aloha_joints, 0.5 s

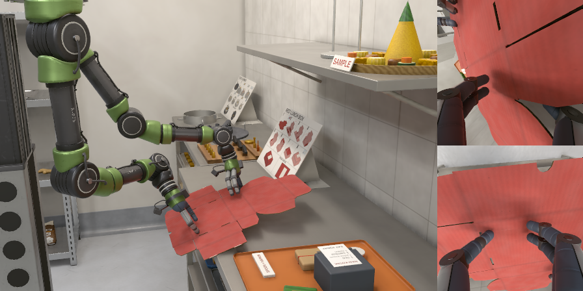R joints -45 -5 90 -44 -94 -34, 439 -35 874, 50 7 -86, -1 100 7, 54, tips 0 -36 146, 12 35 146, -12 35 146. L joints 0 23 60 10 -64 -116, 636 110 906, 0 -71 -71, 50 61 -61, 70, tips 0 44 145, 12 -43 147, -12 -43 147. Torso joints 773. Base. Camera 195 -1541 1571, 21 94 -27, 97 -23 -3
[0.006, 0.407, 1.045, 0.167, -1.124, -2.019, 0.56, 0.000, 0.044, 0.145, 0.012, -0.043, 0.147, -0.012, -0.043, 0.147, -0.779, -0.087, 1.573, -0.770, -1.645, -0.590, 0.43, 0.000, -0.036, 0.146, 0.012, 0.035, 0.146, -0.012, 0.035, 0.146, 0.773, 0.000, 0.000, 0.000]

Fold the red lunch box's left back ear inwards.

[-0.006, 0.401, 1.053, 0.165, -1.124, -2.005, 0.56, 0.000, 0.045, 0.145, 0.012, -0.043, 0.147, -0.012, -0.043, 0.147, -0.710, -0.027, 1.572, -0.805, -1.611, -0.654, 0.44, 0.000, -0.036, 0.145, 0.012, 0.035, 0.146, -0.012, 0.035, 0.146, 0.773, 0.000, 0.000, 0.000]
